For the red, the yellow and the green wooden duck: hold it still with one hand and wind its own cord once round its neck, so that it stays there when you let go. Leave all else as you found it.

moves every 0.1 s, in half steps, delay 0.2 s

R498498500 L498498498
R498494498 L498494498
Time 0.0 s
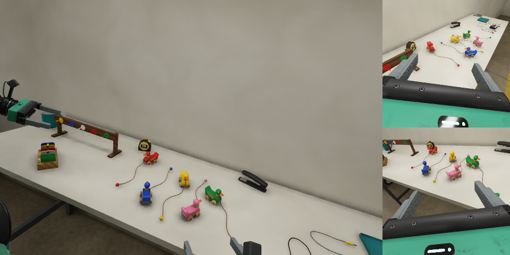C521 R530608342480529594598498521110e476653263 L381586442594525525523511403110e268641417

R498482498e500486500 L496484499e500486500
R498468500e500470500 L496470499e498472498
R496456499e500460500 L496458497e500460500
R496448497e504456501 L498450498e503454507
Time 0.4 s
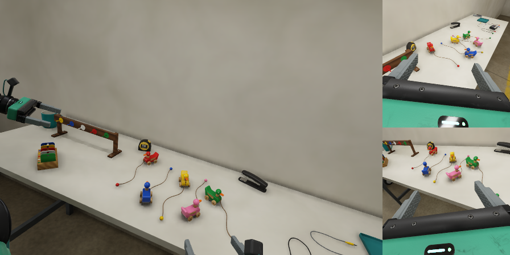C521 R530605342480529594598498521110e476650263 L381582442594525525523511403110e268637417

R498448498e506454501 L498448500e503454507
R498454500e502458500 L498456500e502458502
R498458500e500460500 L496458497e500460500
R496458497e500460500 L496460497e500462498
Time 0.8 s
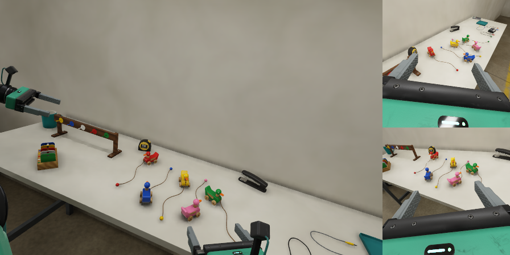C521 R530594342480529594598498521110e477640263 L381572442593525525523511403110e268627418

R496458497e500460500 L496458497e500460498
R498458498e500460500 L498458500e500460500
R498456500e500460500 L498458500e500460500
R498456500e500458500 L498458498e500458500
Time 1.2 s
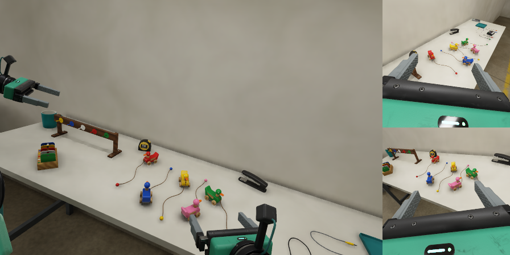C521 R530586342480529594598498521110e477632263 L381563442594525525523511403110e268619418

R496458497e500460502 L496460497e498460498
R496464497e496462501 L496464497e499464496
R498474500e494470501 L496474499e497472492
R498488500e496484501 Le497486493
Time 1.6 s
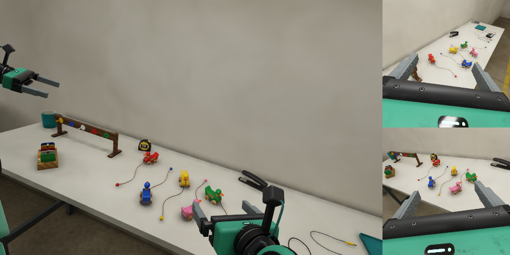C521 R530577342480529594598498521110e477623263 L381554442593525525523511403110e268610418

hold
L498498498
hold
hold
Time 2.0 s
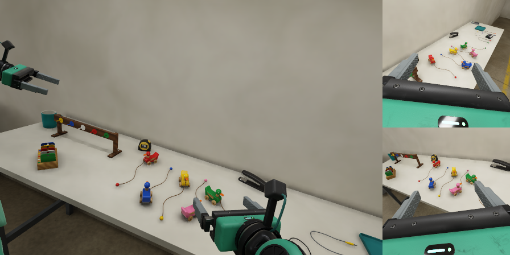C521 R530576342480529594598498521110e476621263 L381553442593525525523511403110e268608417

R493504521496502497500 L506516499492508499500
R487514551492502497492 L516538498484518498500
R482526578488504496500 L526562500474526498500
R480532594484506496491 L532576501468532499500
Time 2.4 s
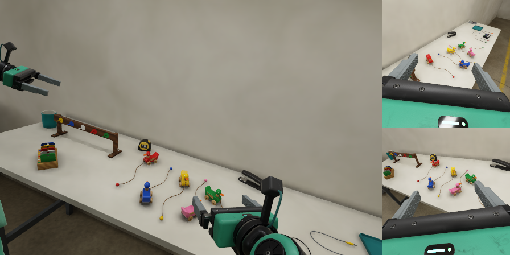C521 R529578347481532593598498520104e477621264 L383557442595526517517505402110e268610416

R479538604481508493500 L536582499466536499500
R480540610479508491492 L537586497464538497500
R480542610477508491500 L537586497464538497500e556536488
R478544610475510490491 L536586499464538499500e564532491
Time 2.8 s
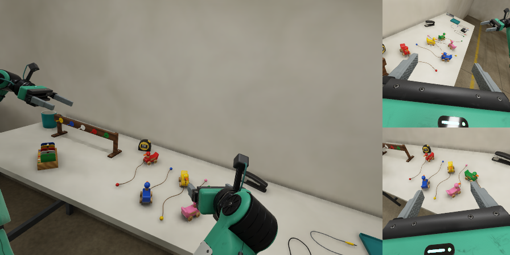C521 R525586370488545588599496516087e482618267 L391575442596525485490479403110e274616412

R480544610473510490500 L533578499466536499500
R480544608473510490492e566456558 L526564500472530498500
R480546606473512490500e564458574 L518548501480522499500
R481546604473512490493e556462589 L512532500486514500500
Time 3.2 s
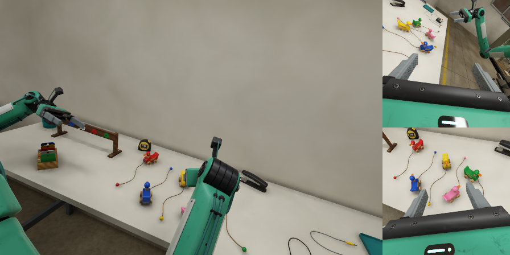C521 R522596394497562578599492510070e495609276 L399593442588516455466456417110e287622411

R483546605473510490500e527498621 L504514499492508501500
R483548605475510490494e481548659 L498504498
R480548608477508493500e443570680
R478546608479508493500e424562677
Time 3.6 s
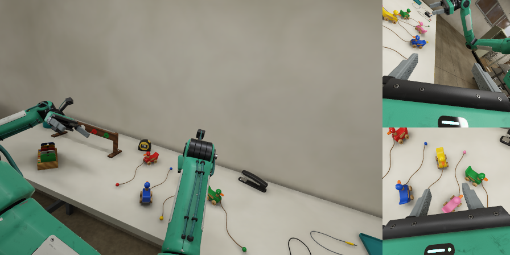C521 R519608417508576564599486504057e500610301 L401597442584513447460450423110e291623411

R480542598481508493500e416544658
R482538584485506494500e420528630 L498498498
R487528563489504494500e446510589
R490520541492502497500
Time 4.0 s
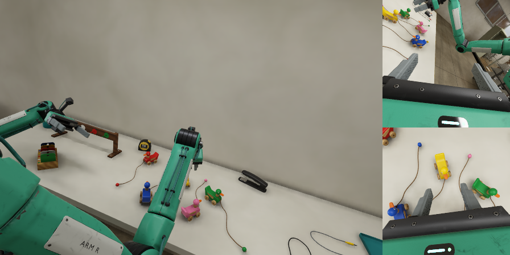C521 R516617439514584553598483502057e485620334 L401597443584513448460450423110e290623411

R495508519
hold
hold
hold
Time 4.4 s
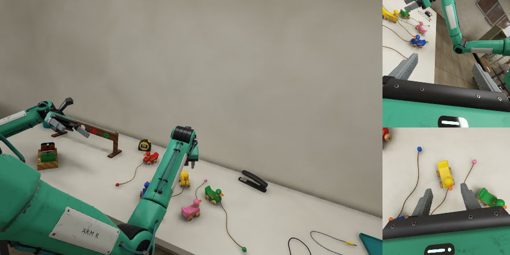C521 R515620444515585550598481502057e482620340 L401597442584513448460450423110e290623411

L498498500
hold
R498496498 L496496497
hold
hold
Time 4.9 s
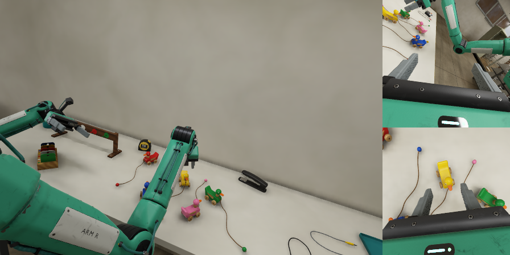C521 R515620444515585550598481501057e482620340 L400597442584513448460450423110e290623411

hold
R504514501500502500496
R510532503500502500490
R512548512500504500500e472516514
R513556520500504498496e462516523
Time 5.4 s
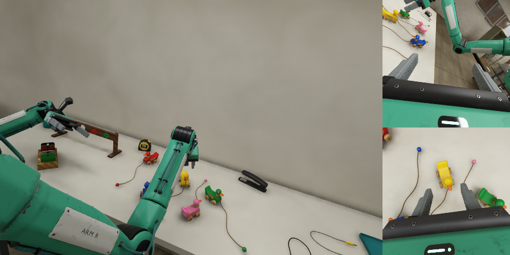C521 R516622445516585549598482501047e481620340 L400597442584513448460450423110e290623411

R509552522
R507538519
R504526513
R501514508
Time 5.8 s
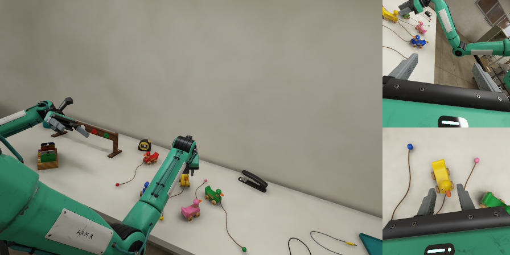C521 R519633449517585549598481499043e475623343 L400597443584513448460450423110e290623411

R499506504
hold
hold
R499496496500500500460
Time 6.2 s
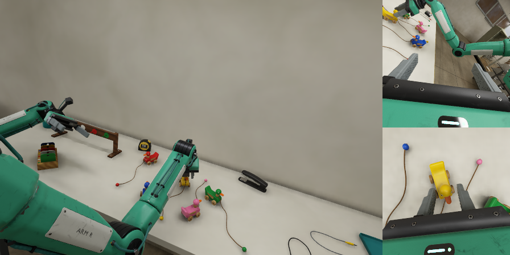C521 R520637451517585549598481499043e475623344 L400597442584513448460450423110e290623411

R498496498500500500460
R498498498500500500460
hold
hold
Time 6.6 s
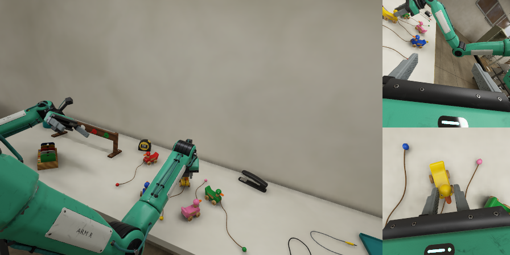C521 R520637451517585549598481499023e475623344 L400597442584513448460450423110e290623411

hold
hold
R497476495
R496450489
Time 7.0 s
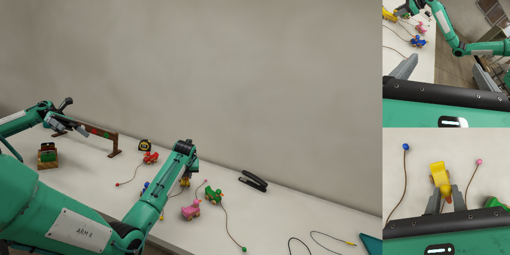C521 R519637451517585549598481499023e475623344 L400597442584513448460450423110e290623411

R492420483
R488404474e521482507
R480398457501492496500e527484494
R474398440501482490500e528490478
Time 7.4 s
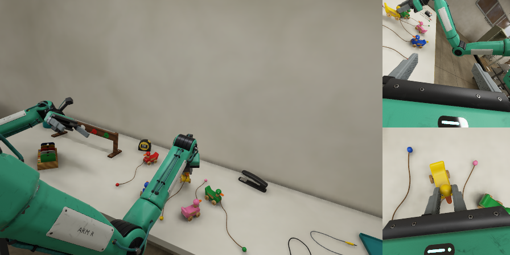C521 R518625448517585549598481499023e478620345 L400597442584513448460450423110e290623411

R468410427505470482500e529498456
R466422416507458477500e532504436
R464434414510454475500e531506426
R464440416512452475500e528504421
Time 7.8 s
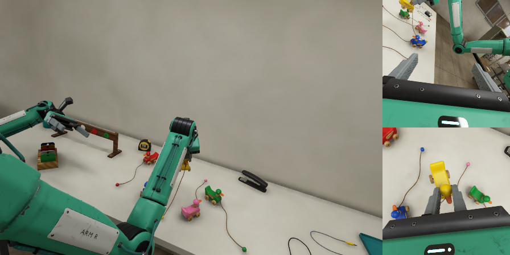C521 R512605435517582554595471514023e484620335 L400597442584513448460450423110e290623411

R463446422514450476500e522504422
R464448426517450478500e515504425
R468450429519452481500
R468450431521452481500
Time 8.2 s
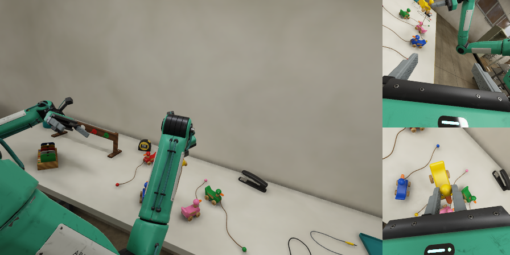C521 R505593417510574567577452542023e488621317 L400597442584513448460450423110e290623411

R467446438523452483500
R465438450524452485500
R466430469526452486500
R466424485528450488500
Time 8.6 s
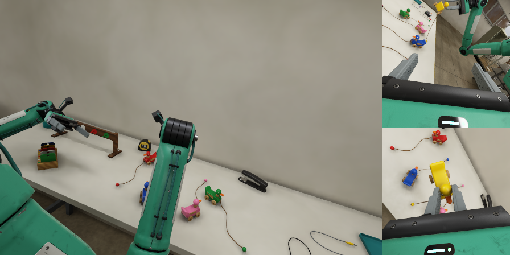C521 R498582404494562578551435556023e489622306 L400597442584513448460451423110e290623411

R464424499527450492500
R460426508529452494500
R451434515529454498500
R441442520528452500500e494496566
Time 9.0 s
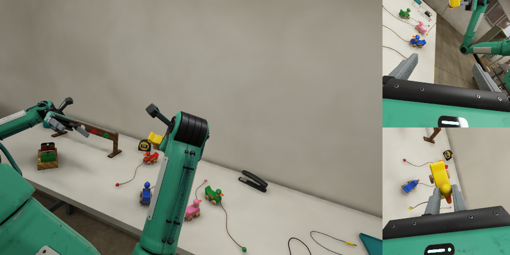C521 R490566401468548582524421556023e492619312 L400597442584514448460450423110e290623411

R432450520530452502500e483502572
R428458522530452504500e475506571
R426464523527452506500e467506572
R422470525527454510500
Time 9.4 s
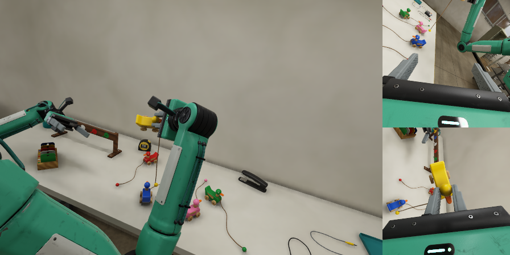C521 R477555406439530574506410543023e489619326 L400597442584514448460450423110e290623411

R418474524527454512500
R417476526524452514500
R415476528522452515500e441504582
R413478528522454517500e432502581
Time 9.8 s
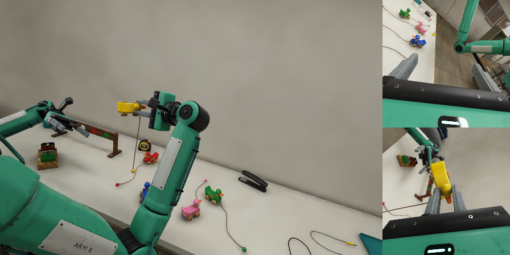C521 R461549412415512551501403525023e480620342 L400597442584514448460450423110e290622411

R413478526519456519500e430500575
R416478524515460518500e433494569
R420480523514464518500
R426480523512468518500
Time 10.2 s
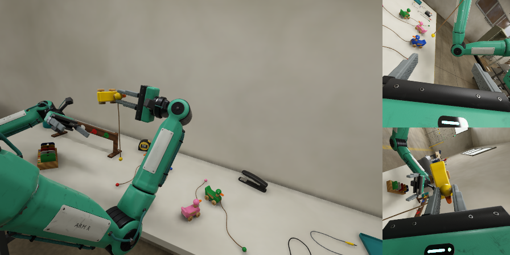C521 R443544418402494519508401511023e466620358 L400597442584513448460450423110e290623411

R436484521508474515500
R445486516504478511500
R456488512505482509500
R464490511503488507500
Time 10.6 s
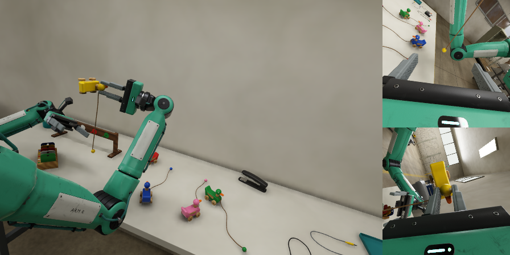C521 R427541424402482496518402506023e454618368 L400597443584513448460450423110e290623411

R475492506501492504500
R481494503501494504500
hold
R498498498
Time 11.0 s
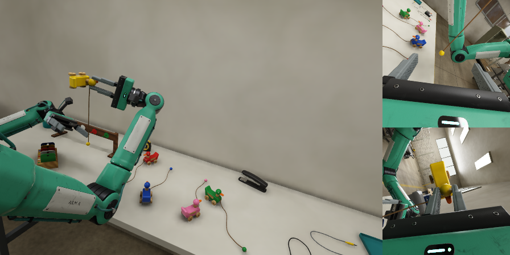C521 R420539426403478486521403506023e449616372 L400597443584513448460450423110e290623411

hold
R501498496
hold
hold
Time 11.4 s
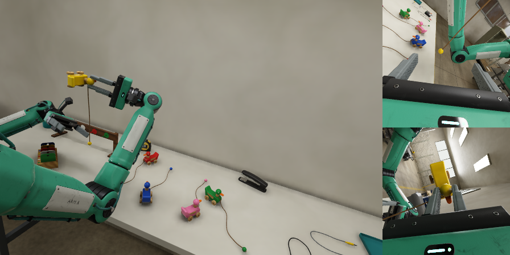C521 R420539427404477486522403506023e449616372 L400597442584513448460450423110e290623411

hold
hold
hold
hold
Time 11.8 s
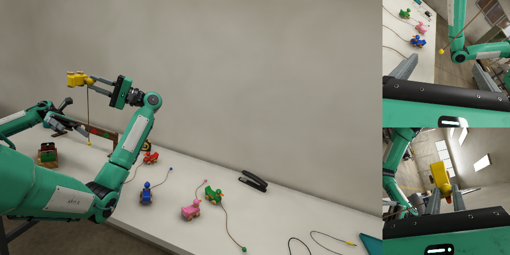C521 R420539427404477486522403506023e449616372 L400597442584513448460450423110e290623411

hold
hold
L514504488
L529510478
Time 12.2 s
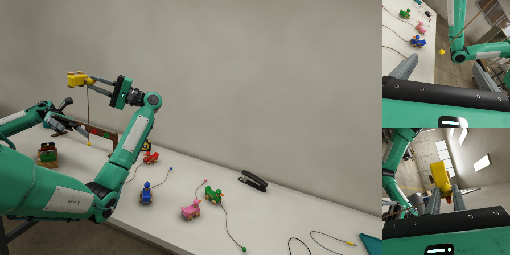C521 R420539427404477486522403506023e449616372 L400597442584513448460450423110e290623411

L545516468
L556518464500500500478
L563518459
L565514457500500500460
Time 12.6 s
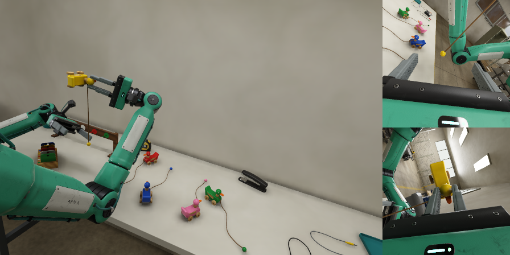C521 R420539427404477486522403506023e449616372 L407600438584513448460450423110e295625409

L556512462500500500477
L543508470502498500495
L529504478
L518502485500500500500
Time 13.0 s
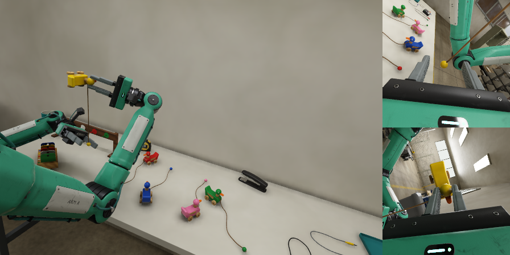C521 R420539426404477486522403506023e449616372 L420603429584513447460450423062e302627407

L509500491
hold
hold
L498498500500500500460
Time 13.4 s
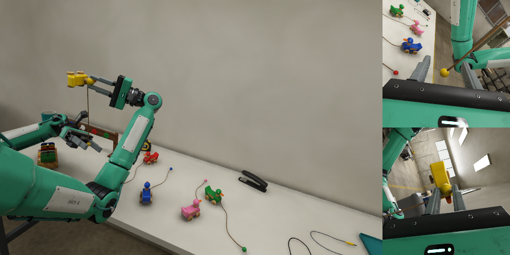C521 R420539426404477486522403506023e449616372 L424604427584514448460451423062e304627407

L498498500500500500460
L498498498500500500460
hold
hold
L500498498500500500460
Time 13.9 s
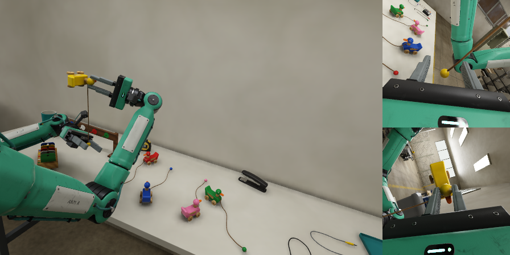C521 R420539427404477486522403506023e449616372 L424604427584514448460450423051e304627407

hold
hold
L498498498
hold
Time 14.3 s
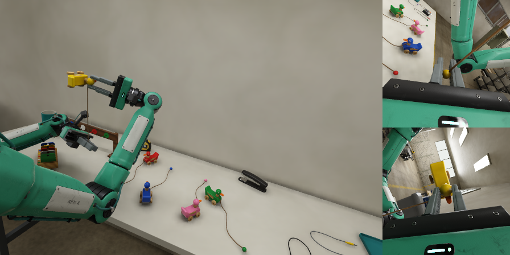C521 R420539426404477486522403506023e449616372 L424604427584513448460450423013e304627407

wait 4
L501498496
hold
hold
L498498498
L497498493
L496494473493498503500e498508488
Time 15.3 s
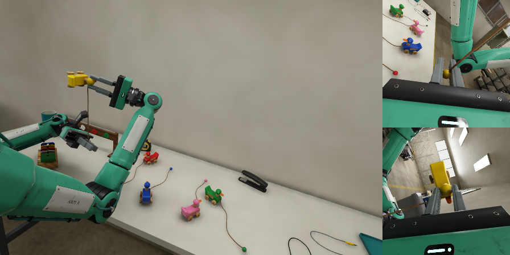C521 R420539426404477486522403506023e449616372 L424604427584513448460450423013e304627407

L495490449487498508500e491514480
L492480420478498513500e481516477
L489468397471496518500e475516476
L489450381465494521500e481512479
